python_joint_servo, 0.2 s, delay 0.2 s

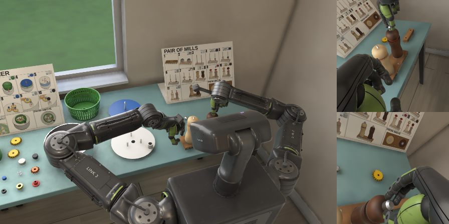R joints 86 48 -74 110 54 -107 90, 512 -253 186, 0 0 -100, 78 -62 0, 14, tips 14 32 124, 24 62 125, 5 60 124, -10 42 56, -22 42 51. L joints 103 38 -91 120 93 -49 49, 370 -26 217, -28 -28 -92, -71 70 0, 13, tips 18 -27 107, 17 -67 108, 6 -44 74, -10 -40 66, -22 -39 59. Torso joints 368. Base. Camera -336 341 1079, 68 -29 -67, -34 -94 6
right.servo_j([1.498, 0.834, -1.290, 1.919, 0.934, -1.861, 1.575])
right.gripper.move(0.014)
right.move_thumb(0.014, 0.032, 0.124)
right.move_index(0.024, 0.062, 0.125)
right.move_middle(0.005, 0.060, 0.124)
right.move_ring(-0.010, 0.042, 0.056)
right.move_little(-0.022, 0.042, 0.051)
left.servo_j([1.797, 0.663, -1.591, 2.092, 1.628, -0.857, 0.847])
left.gripper.move(0.013)
left.move_thumb(0.018, -0.027, 0.107)
left.move_index(0.017, -0.067, 0.108)
left.move_middle(0.006, -0.044, 0.074)
left.move_ring(-0.010, -0.040, 0.066)
left.move_little(-0.022, -0.039, 0.059)
torso.move(0.368)
base.move(0.000, 0.000, 0.000)

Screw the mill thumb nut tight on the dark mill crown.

right.servo_j([1.456, 1.055, -1.231, 1.942, 1.167, -1.341, 0.754])
right.gripper.move(0.018)
right.move_thumb(0.014, 0.031, 0.124)
right.move_index(0.024, 0.063, 0.125)
right.move_middle(0.006, 0.063, 0.125)
right.move_ring(-0.010, 0.041, 0.060)
right.move_little(-0.021, 0.040, 0.056)
left.servo_j([1.796, 0.664, -1.591, 2.091, 1.628, -0.856, 0.846])
left.move_thumb(0.017, -0.027, 0.106)
left.move_little(-0.021, -0.039, 0.059)
